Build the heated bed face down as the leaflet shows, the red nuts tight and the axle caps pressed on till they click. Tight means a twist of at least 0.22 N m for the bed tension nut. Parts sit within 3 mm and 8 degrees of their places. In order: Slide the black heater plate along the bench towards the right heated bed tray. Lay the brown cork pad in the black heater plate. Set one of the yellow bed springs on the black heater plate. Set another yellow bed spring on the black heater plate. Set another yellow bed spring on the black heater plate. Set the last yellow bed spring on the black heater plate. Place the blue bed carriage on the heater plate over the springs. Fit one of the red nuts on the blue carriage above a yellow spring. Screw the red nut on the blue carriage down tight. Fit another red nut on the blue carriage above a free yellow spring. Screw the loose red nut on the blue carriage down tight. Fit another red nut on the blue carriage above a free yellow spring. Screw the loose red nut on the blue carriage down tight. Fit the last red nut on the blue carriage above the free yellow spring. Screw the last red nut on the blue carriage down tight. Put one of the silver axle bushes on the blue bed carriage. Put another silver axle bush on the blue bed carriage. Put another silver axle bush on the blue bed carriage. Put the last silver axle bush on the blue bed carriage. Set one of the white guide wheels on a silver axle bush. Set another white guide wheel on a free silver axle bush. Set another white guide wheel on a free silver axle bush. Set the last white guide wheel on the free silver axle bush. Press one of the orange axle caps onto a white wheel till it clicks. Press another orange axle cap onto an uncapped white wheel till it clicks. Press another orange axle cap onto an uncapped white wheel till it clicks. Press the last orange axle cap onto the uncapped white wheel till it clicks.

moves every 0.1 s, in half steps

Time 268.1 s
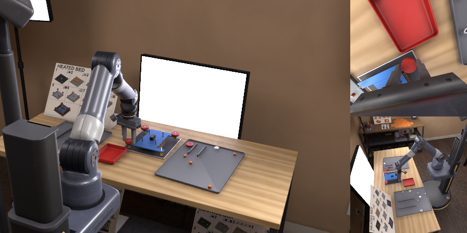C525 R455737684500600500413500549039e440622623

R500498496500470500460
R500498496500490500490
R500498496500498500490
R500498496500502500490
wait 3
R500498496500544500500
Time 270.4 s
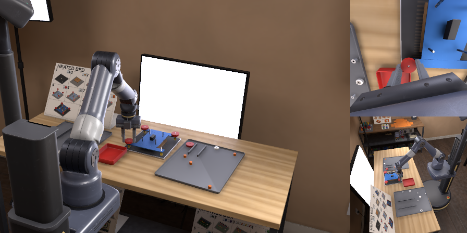C525 R455737684500600500600500493038e440622623

R500496498500604500500
R500496498500604500500
R500496498500602500500
R500496498500602500500
R502496498500604500500
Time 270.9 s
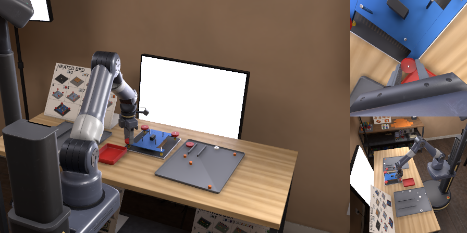C525 R455737684500600500542500409038e440622623

R502496498500604500500
R502496498500604500500
R500496498500604500500
R500496496500604500500
R500496496500604500500
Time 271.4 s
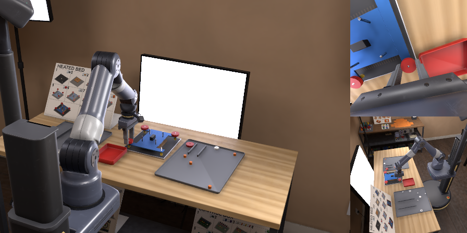C525 R455737684500600500448500415038e440622623

R500496496500604500500
R500496496500602500500
R500496496500602500500
R500496496500596500500
R500496496500562500500
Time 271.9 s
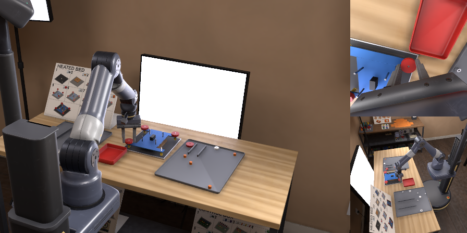C525 R455737684500600500400500494038e440622623

R500496496500522500500
hold
hold
R500496496500490500515
R500498496500476500510
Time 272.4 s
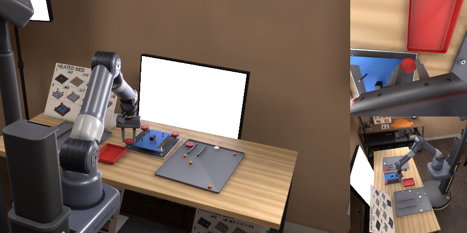C525 R455737684500600500400500502038e440622623

R500498496500440500500
R500500498500408500500
R500498498500394500500
R500498498500392500500
R500498498500390500500
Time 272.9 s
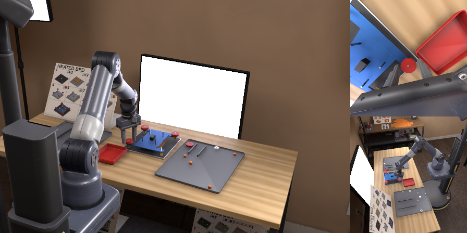C525 R455737684500600500423500437048e440622623

R500500498500392500500
R500498498500392500500
R500498498500392500500
R500498498500390500500
R502498498500392500500
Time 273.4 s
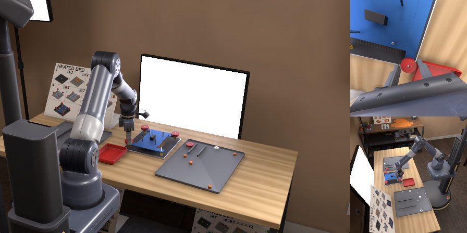C525 R455737684501600500525500403048e440622623

R502498498500392502500
R500498498500392502500
R500500498500392500500
R500498498500392500500
R500498498500392500500
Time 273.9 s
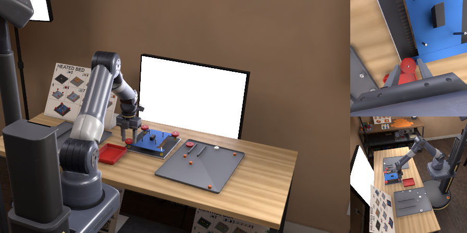C525 R455737684500600500596500471048e440622623

R500498498500390500500
R500498498500392500500
R500498498500392500500
R500498498500392500500
R500500498500390502500
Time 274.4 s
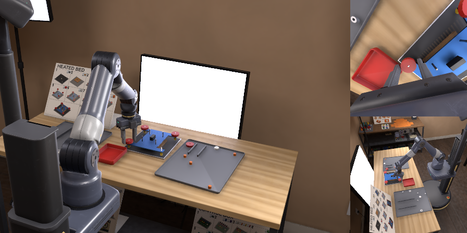C525 R455737684500600500574500567048e440622623

R500500498500392502500
R500498498502392500500
R500498498502392500500
R500498498500390500500
R500498498500390500500
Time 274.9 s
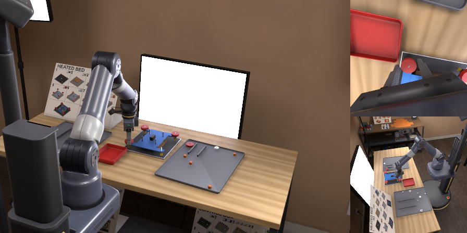C525 R455737684499600500481500598048e440622623

R500498498500390500500
R500498496500390500500
R500498498500398500460
R500498498502432500460
R500500498502470500460
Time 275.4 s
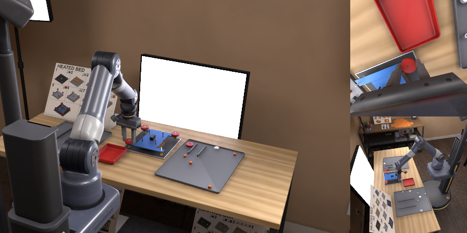C525 R455737684500600500411500546039e440622623

R500500498500490500490
R500500498500498500490
R500500498500500500490
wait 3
R500500498500544500500
R500500498500588500500
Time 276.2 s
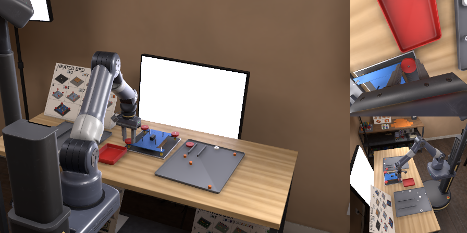C525 R455737684500600500411500545038e440622623

R500500498500604500500
R500498498500604500500
R500498498500604500500
R500498498500604500500
R500498498500602500500
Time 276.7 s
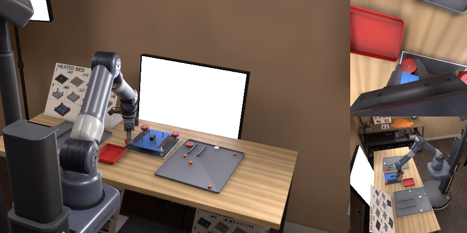C525 R455737684500600500496500600038e440622623

R500498498500604500500
R500498498500604500500
R500498498500604500500
R500498498500604500500
R500498498500604500500
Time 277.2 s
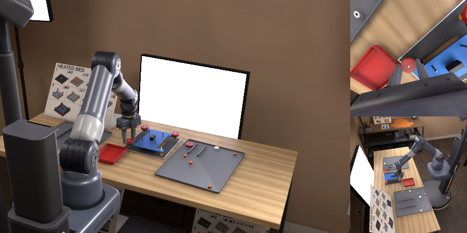C525 R455737684500600500581500558038e440622623

R500498498500604500500
R500498498500604500500
R500498498500604500500
R500498498500602500500
R500498498500604500500
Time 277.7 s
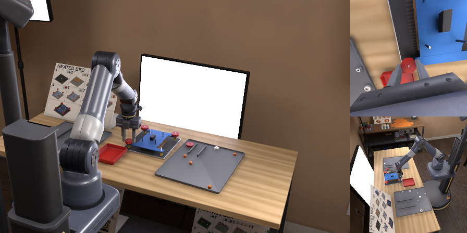C525 R455737684500600500594500465038e440622623

R500498498500604500500
R500498496500604500500
R500498496500606500500
R500498498500604500500
R500498498500602500500
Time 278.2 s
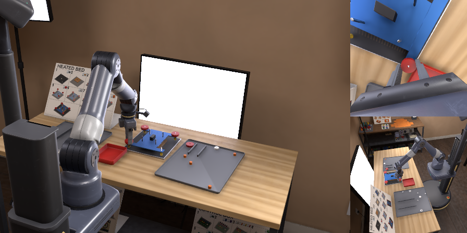C525 R455737684500600500523500403038e440622623

R500498498500604500500
R500498498500606500500
R500498498500604500500
R500498498500604500500
R500498498500602500500
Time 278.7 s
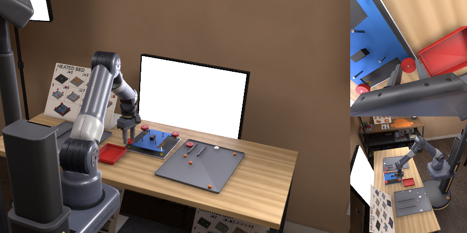C525 R455737684500600500432500427038e440622623

R500498498500604500500
R500498498500604500500
R500498498500598500500
R500498498500560500500
hold
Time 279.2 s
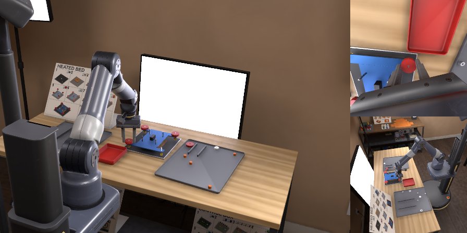C525 R455737684500600500400500503038e440622623

hold
hold
R500498498500492500514
R500498498500476500510
R500500498500442500500
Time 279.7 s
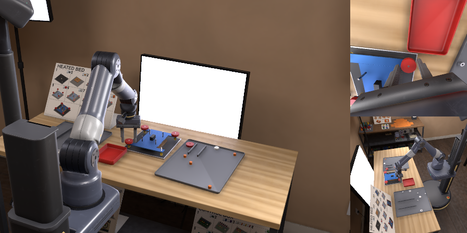C525 R455737684500600500400500496048e440622623

R500500496500408502500
R500498496500394502500
R502498498500392500500
R500498498500390500500
R500498498500390500500
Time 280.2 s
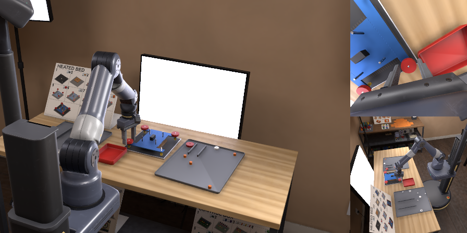C525 R455737684500600500446500416048e440622623

R500498498500392500500
R500498498500392500500
R500500498500392500500
R500498498500392502500
R500498498500390502500
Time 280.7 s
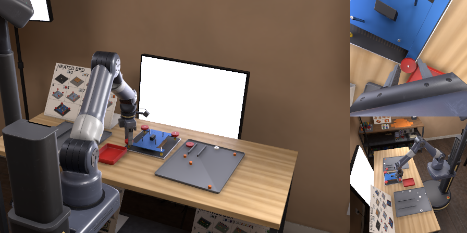C525 R455737684500600500544500410048e440622623

R502498498502390500500
R500498498502390500500
R500498498500392500500
R500498500500390500500
R500500498500390500500
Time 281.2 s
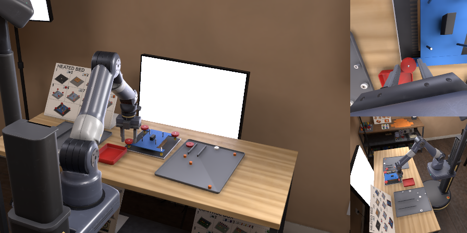C525 R455737684500600500600500492048e440622623

R500500498500392500500
R500498498500392500500
R500498498500392500500
R500498498500392500500
R500498498500392500500
